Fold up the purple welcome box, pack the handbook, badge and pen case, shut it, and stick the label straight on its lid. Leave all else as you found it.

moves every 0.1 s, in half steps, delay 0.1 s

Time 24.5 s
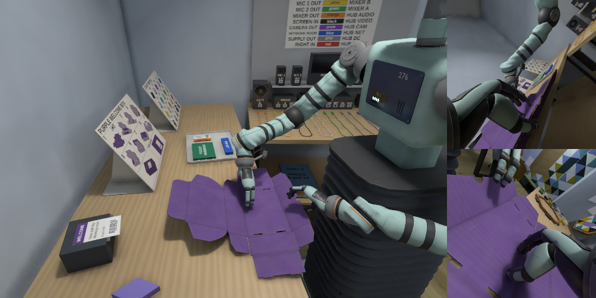C528 R519641419500600500502500400037t512515605i517563605m503566606e569594490 L553629403455579543557562446039t515488605i518436605m504436605e649607340

L452482496496490498500t495493499
L452488496496490498500
L452498496496492498500t495492499
Rt502499500i502505501 L453504497496494498500t495492499
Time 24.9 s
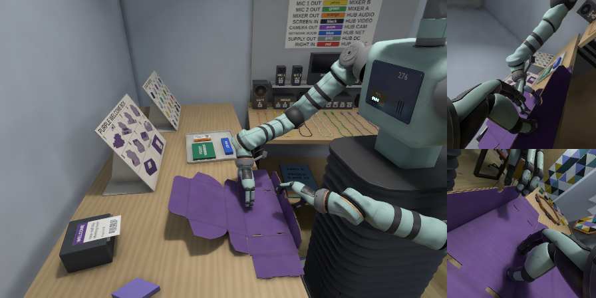C528 R518641419500600500502500400036t513515605i517564605m503565605e569594490 L544627402454580538562559449039t514488605i518436605m504436605e645610346

L457512497498494497500t495492499e462504508
L466516499498496497500e467502497
Rt502498500 L476514499497498499500t495494499
R504514502504500499500 L483512499
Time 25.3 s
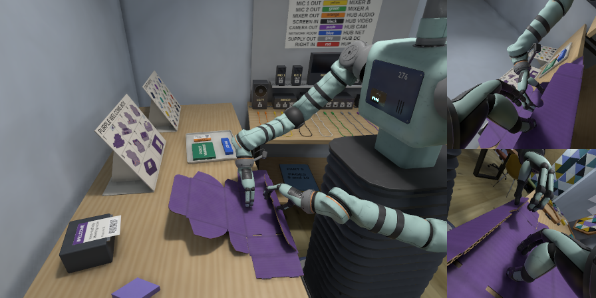C528 R518642419500600500502500400036t513515604i517564606m503565605e570594490 L536629401455582535566557451035t512484604i518436605m504436605e637611348

L490508499500498500500t496496499e490500495
Rt500499500 Lt495496499e491498489
Rt498500500 Lt495497499
Ri503505500 L498500501t495498499e494496483
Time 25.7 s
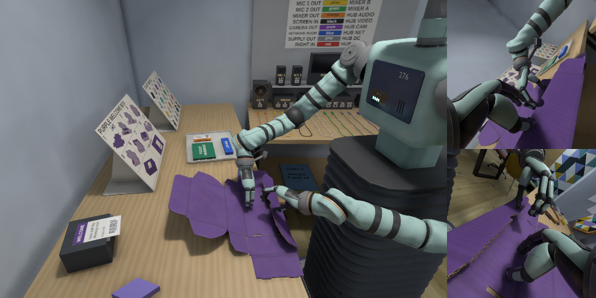C528 R519642419500600500501500400038t515514604i517564606m503565605e570594490 L534630401455583533567556452034t513483604i518436605m504436605e636611348

L508492502499504503500e501496480
L519484504502506503500t495499500e512496482
L534482504503508505500t496500500e525494479
Rt499503500i500500501 L544484505503508505500t498501500
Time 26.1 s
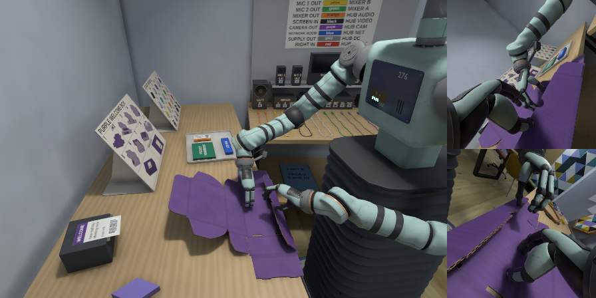C528 R518642419500600500501500400038t514514604i518565605m503564605e570594490 L536628401455582534566557451033t510482604i518436605m504436605e637610345

Rt499508499i500496500m500498500 L545490504503508505500t499503500
Rt500512498i499493499m500497499 L542496506505508504500t501503501
R504514502t500512498i500493499 L535504503504508502500t501503501
Rt500507499m500498500 L529508498501508502500t502502501
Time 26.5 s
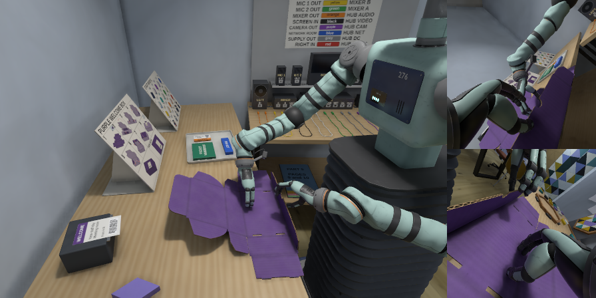C528 R519642419500600500501500400031t513520604i517563605m503562604e570594490 L547626402454580539561561449035t509484604i518436605m504436605e645608338

Rt500500501i500497501m500500501 L525508484500506500500t502501500
Rt500496501i500499501m500501501 L524506460500506500500t503500500
Rt500494501 L522506431501504502500t502500500
Rt500494501i501500501 L518510410503492501500
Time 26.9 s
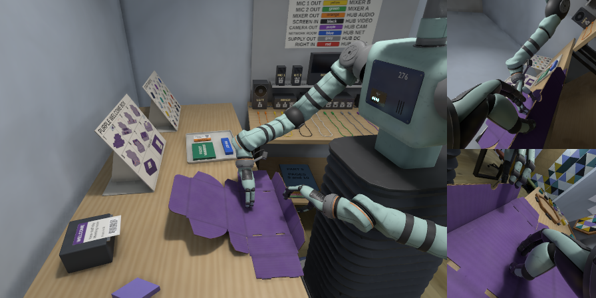C528 R519642419500600500501500400026t513524603i517562605m503562605e570594490 L552628398455579541558561446037t511485605i518436605m504436605e646604329

Rm500501501 L511518404501470497500
Rt499495501 L509520425498462497500
Ri500502501 L506510465497476499500
Rm500502500
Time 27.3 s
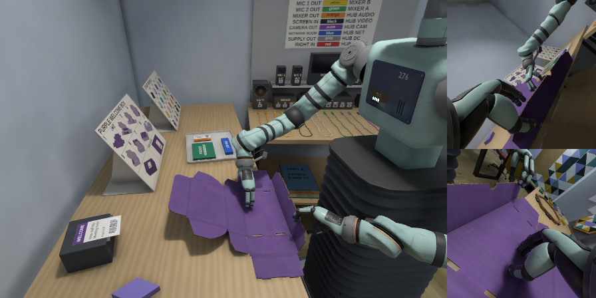C528 R519642419500600500501500400029t513520604i517561605m503562605e570594490 L555631378449579534567561457037t512485605i518436605m504436605e655597321

Rt500496500
Ri501501500 L498500501
L486500497496508493500e481504496
L461502487488522482500e432500465
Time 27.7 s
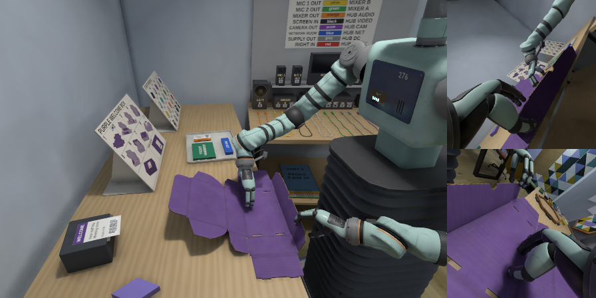C528 R519642419500600500501500400032t513518604i517562605m503563605e570594490 L555632377448580531568561459037t512485605i518436605m504436605e657597324

L442502485481530474500e391490442
L443500497478532474500e377482444
L450496511479534478500e379478457
L457496521478538481500e379474472
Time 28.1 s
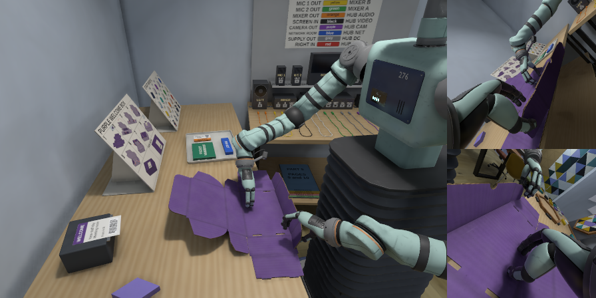C528 R519642419500600500501500400033t513517604i517563605m504563605e570594490 L545633375468590529566543439037t513486605i518436605m504436605e637596314

L460496531480540484500e383472486
L469496540482544488500e388474501
L479496545483546489500
L487498549484546494500t499498500
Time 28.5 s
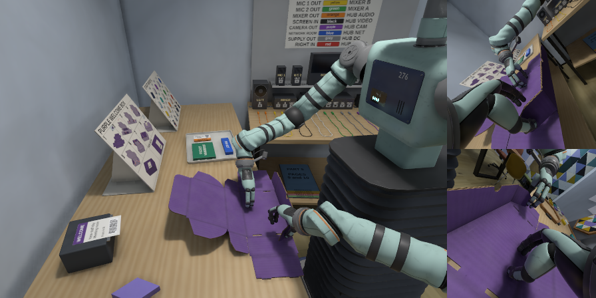C528 R519642419500600500501500400033t513517604i517562605m504563605e570594490 L537634382489597521545523414038t513487605i518436605m504436605e607589312

L495500551485544495500
L504502550488538496500
L513504546491532497500t500498499
L520506542493526497500
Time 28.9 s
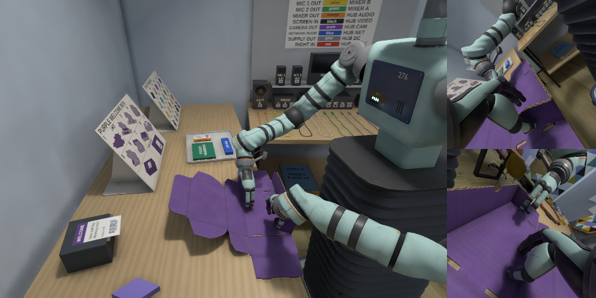C528 R519642419500600500502500400033t513517604i517563605m504563605e570594490 L537635392497599512516513402037t512486605i518436605m504436605e593587318

L521506536494520499500t500498499
L520504527496516501500
L520504520497510499500t500498500
L517504515500504500500
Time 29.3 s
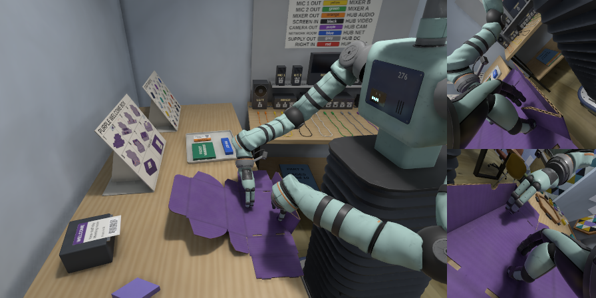C528 R519642419500600500502500400033t513518604i517563605m504563605e570594490 L541636399499600509502509400036t512485604i518436605m504436605e590588321

L513502508
L508500505
L495496496500498500500t501500501
L476490482502492499500
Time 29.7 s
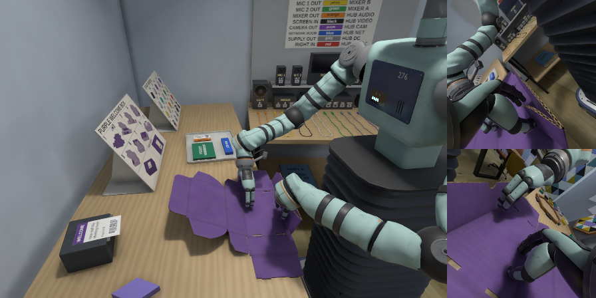C528 R519642419500600500501500400033t513518604i517563605m504563605e570594490 L543637400499600509501509400036t512484604i518436605m504436605e591588321

L467486464504480499500
L469486449508466502500
L467486443517466503500
L461486444525476505500t500501500
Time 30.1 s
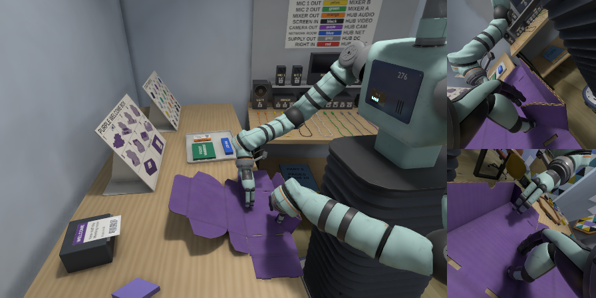C528 R519642419500600500502500400033t513518604i517563605m504563605e570594490 L537635393498599512516512402036t513485605i518436605m504436605e594587317

L455486446530484509500
L452488445531488511500
L453490442531490511500
L455492439531488511500
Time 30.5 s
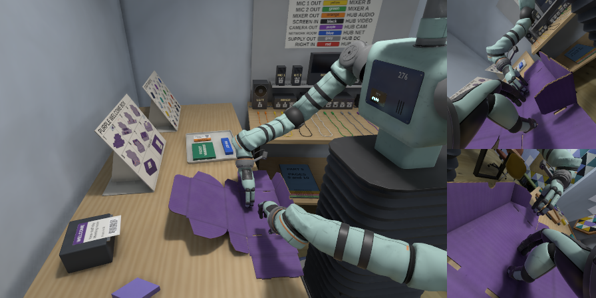C528 R519642419500600500501500400033t513518604i517563605m504563605e570594490 L526631379489593535528537411037t513485605i518436605m504436605e601589315

L452496438531488511500
L445504441529490512500
L436516453527492511500
L429532479520494509500
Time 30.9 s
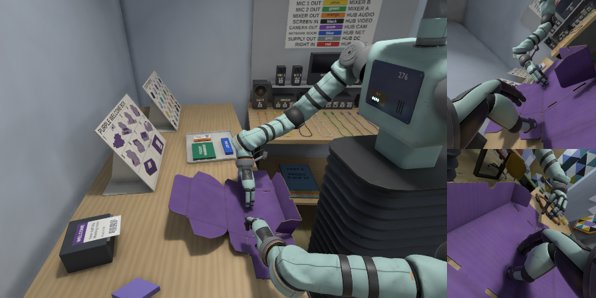C528 R519642419500600500501500400033t513517604i517563605m504563605e570594490 L514631366478581555530559425037t513486605i518436605m504436605e596592322

L440534510510496505500
L467520538
L492498546497504499500
L510480534494512499500
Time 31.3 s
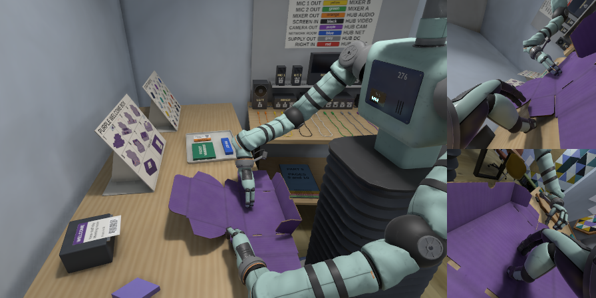C528 R519642419500600500502500400033t514517604i517563605m504563605e570594490 L504637368474575561530566431037t513486605i518436605m504436605e586591332

L520468523489518498500
L524464522482522495500
L526468529476522492500t501498499
L527472537468524492500
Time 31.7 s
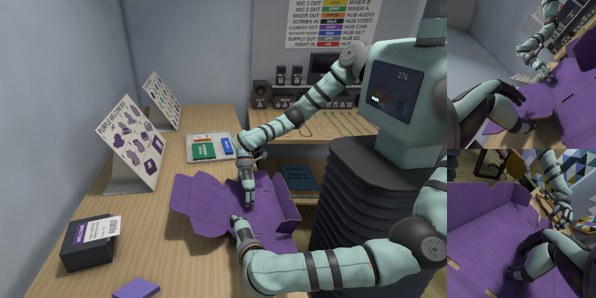C528 R519642419500600500501500400033t513517604i517562605m504563605e570594490 L508632374483580557522559423038t512487605i518436605m504436605e587590328

L525478546464524492500
L519486552460524493500
L513494553463520495500t502498500
L507498551476510496500
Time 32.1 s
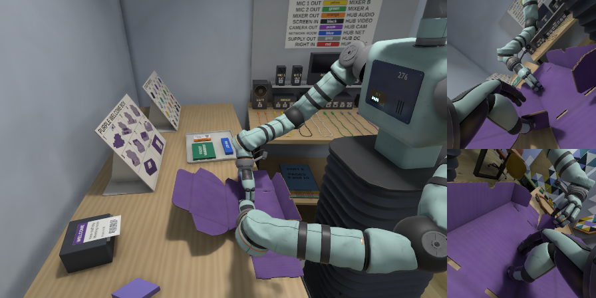C528 R519642419500600500501500400033t513517604i517563605m504563605e570594490 L514628384497595531508531405037t512486604i518436605m504436605e581583326

L500504548487504499500
L495512547493500500500
L491518542494500499500
L489522534
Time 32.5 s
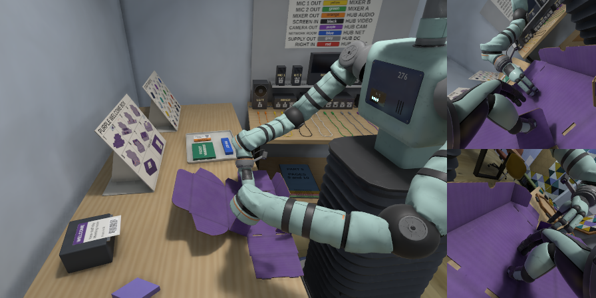C528 R519642419500600500501500400033t513517604i517563605m504563605e570594490 L513630394499598522506522403037t513485604i518436605m504436605e577583332

L488520525
L491518515
L494514509t499499501
hold
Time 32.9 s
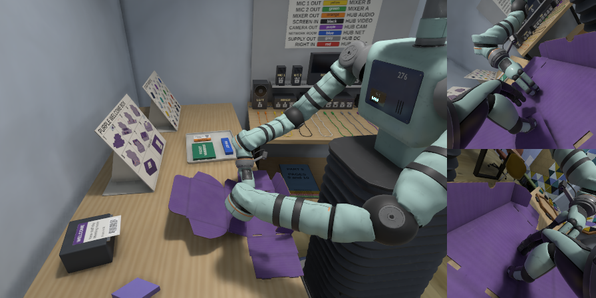C528 R519642419500600500501500400033t513518604i517563605m504563605e570594490 L511635398499598521505521402036t514485604i518436605m504436605e574584338

L502492496
L512474482t499500500
L519462466503500501500
L516464451507500500500
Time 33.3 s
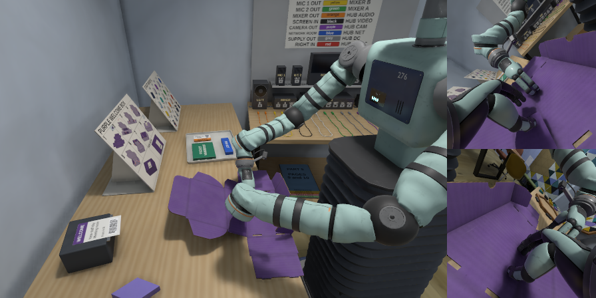C528 R519642419500600500502500400033t513518604i517563605m504564605e570594490 L512632396499598521505521402035t513484605i518436605m504436605e577583332

L511476443513498501500t499501500
L502488444520494501500
L499486451523484502500
L508466461521468503500e555512452
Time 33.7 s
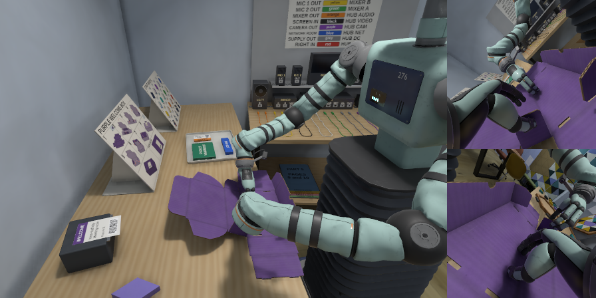C528 R519642419500600500501500400033t513518604i517563605m504563605e570594490 L514628384496595532509532406036t512485605i518436605m504436605e584585324

L526456466519456504500e583514436
L551464462520452506500
L574474459521454510500
L587482458522454512500
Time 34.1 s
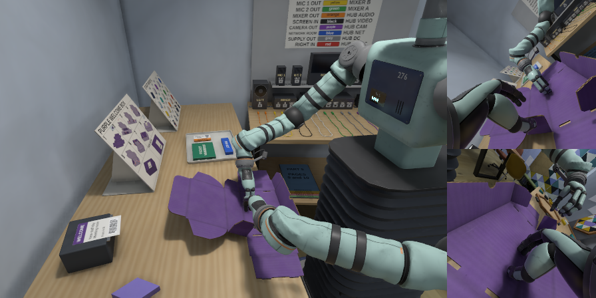C528 R519642419500600500502500400033t513518604i517563605m504563605e570594490 L519620377483590541533545417036t512485605i518436605m504436605e599587313

L591498460520452513500
L589524464518452512500
L586546468516452513500
L582558473513452513500
